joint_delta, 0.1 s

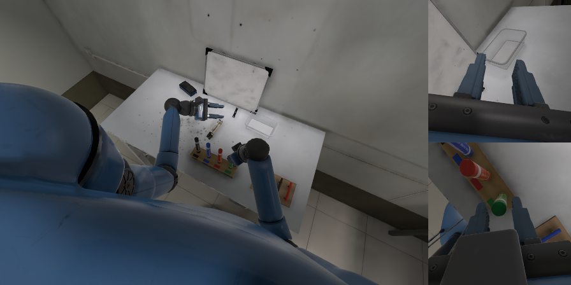R joints -37 4 114 8 -98 -19, 411 72 909, 19 31 -93, 85 -53 0, 35. L joints 24 12 86 70 -85 73, 590 210 953, 50 -80 -32, -83 -34 -45, 39. Torso joints 695. Base. Camera 91 27 1603, 45 19 -87, 40 -92 0

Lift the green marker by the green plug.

R500498497500505499500 L500500499500500499500
